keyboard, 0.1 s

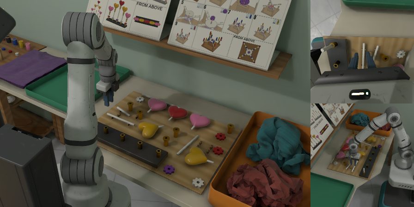R -184 799 1163, -4 100 8, 42 -6 90, 24. Base. Camera 1685, 1 57 82, 100 -2 0

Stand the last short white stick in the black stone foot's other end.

> d11 f5 w4 i1 e2 j3
